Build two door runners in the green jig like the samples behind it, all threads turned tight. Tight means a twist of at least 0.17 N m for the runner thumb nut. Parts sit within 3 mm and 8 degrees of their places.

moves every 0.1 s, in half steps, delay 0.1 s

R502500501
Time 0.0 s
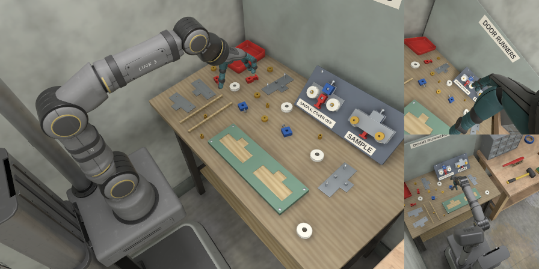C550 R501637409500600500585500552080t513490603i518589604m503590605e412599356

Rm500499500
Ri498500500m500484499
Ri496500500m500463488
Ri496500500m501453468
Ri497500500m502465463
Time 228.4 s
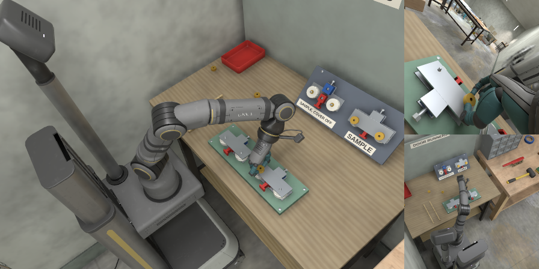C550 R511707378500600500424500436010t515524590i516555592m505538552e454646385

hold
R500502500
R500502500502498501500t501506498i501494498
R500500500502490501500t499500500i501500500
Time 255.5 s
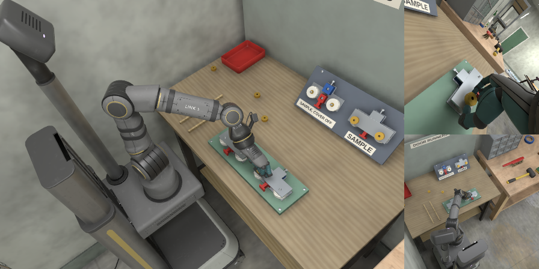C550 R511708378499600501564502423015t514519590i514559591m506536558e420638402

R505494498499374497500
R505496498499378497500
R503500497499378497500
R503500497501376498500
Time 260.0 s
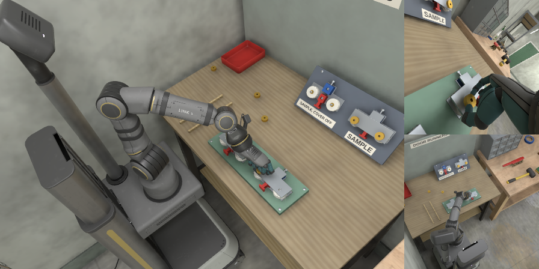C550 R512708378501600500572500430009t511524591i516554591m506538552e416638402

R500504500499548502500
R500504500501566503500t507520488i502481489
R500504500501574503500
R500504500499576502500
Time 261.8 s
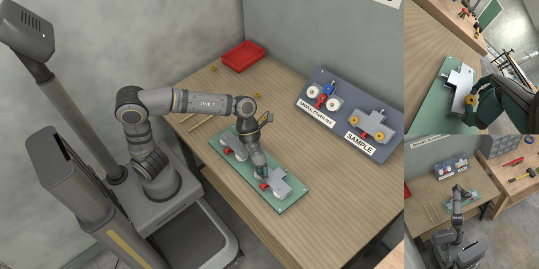C550 R512708378501600500518499402009t511524591i517555592m506538552e430638395

Rt500498500i500502500
Rt500497500i500503500
Rt500496500i500503500
hold
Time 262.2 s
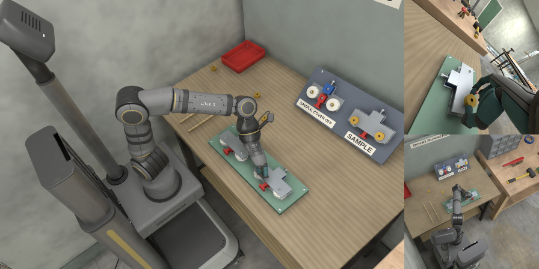C550 R512708378501600500517500401013t511522591i517557592m506538552e430638395

Rt501499500i498501500m500499504
Rt502500500m500499505
Rt503500500m500500505
Rm500500505
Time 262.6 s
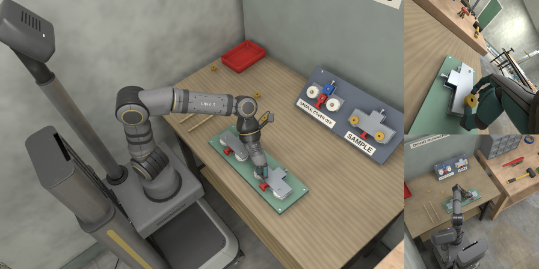C550 R512708378501600500517500401016t511519591i515559592m506537556e430638395

Ri499500500m500500505
Ri499500499
hold
hold
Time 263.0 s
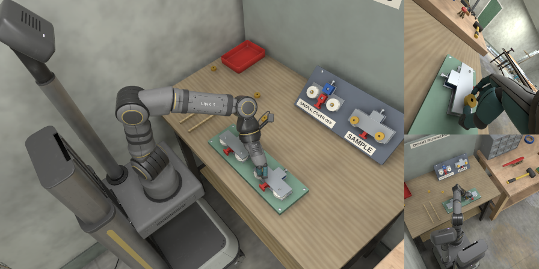C550 R512708378501600500517500401016t513519591i514559592m506537562e430638395

R500502500t500499499i500502500
R499502497501502503500t500494500i499507500
Rt498492500i499508500
hold
R500498500t500497500
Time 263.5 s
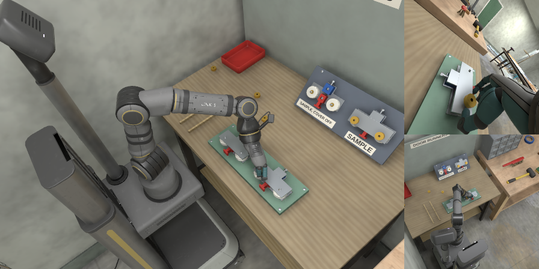C550 R511708378500600500516500401025t512513591i513566591m506537562e430638394

R502496501
R502488501i500501500
R502476501
R502460501
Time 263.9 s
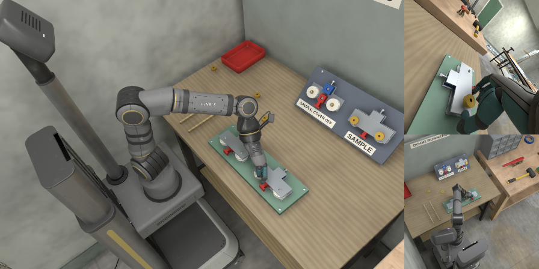C550 R511707378499600500516500401028t513511591i513567591m506537562e430638394

R500448500
R500450500
R500460500
R502476501
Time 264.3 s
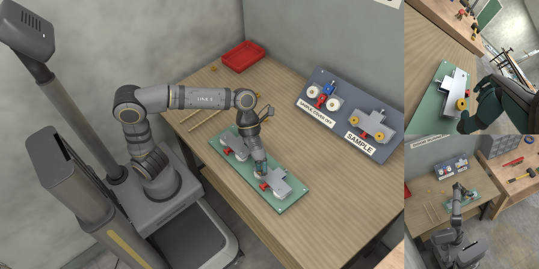C550 R511699378500600500516500401028t513511591i513568591m506537562e428638396

R502488501
hold
hold
hold
B500499500
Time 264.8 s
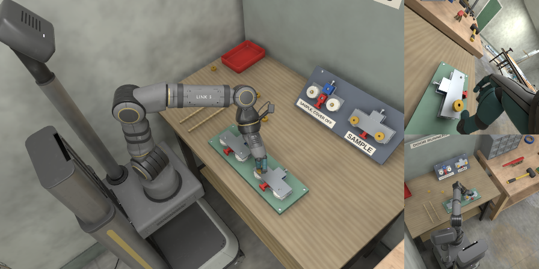C550 R511697378500600500516500401028t513511591i513568591m506537562e428638396

B500491500
B500476500
B500460500
B500451500
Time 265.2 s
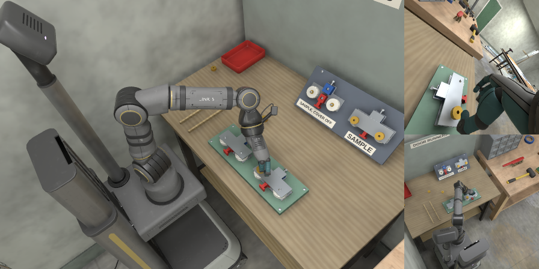C550 R515697373500600500516500401028t513511591i513568591m506537562e430638393

B500450500
B500456501
B500469501
B500486500
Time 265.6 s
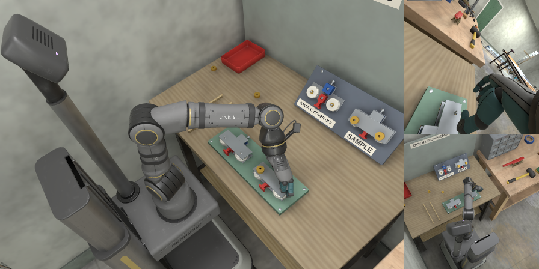C550 R527697356500600501516501401028t513511591i513568591m506537562e442638376

hold
hold
hold
hold
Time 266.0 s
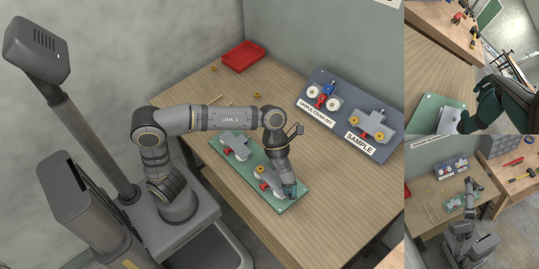C550 R528697355500600500516500401028t513511591i513568591m506537562e444638374

R498500516500492500500
R494500540500484500500
R487498583500466500500
R480498618500450500500
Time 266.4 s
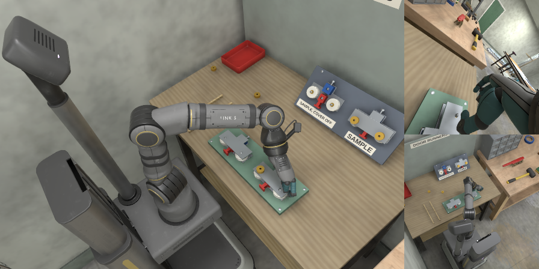C550 R527697359500600500521500402028t513511591i513568591m506537562e443637375

R472498652500434500500
R468500669500426500500
R463500678500422500500
R460500679500420500500
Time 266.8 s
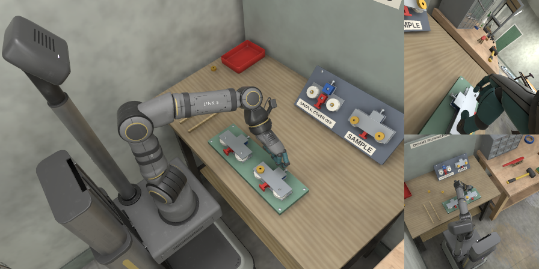C550 R523697383500600500555500416028t513511591i513568591m506537562e433638380

R459500677502418501500
R458500674502418501500
R458500674502418501500e498500495
R457500672502420501500
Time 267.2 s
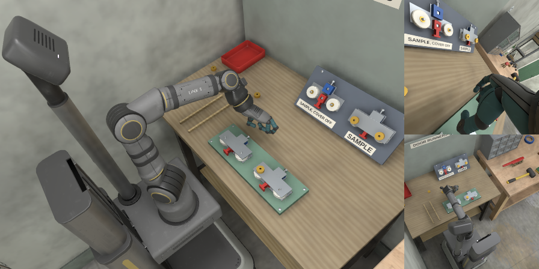C550 R516697413500600499587500450028t513511591i513568591m506537562e427639381

R455500669502420501500
R452500666502418501500
R451500663502418501500
R450498661502418501500
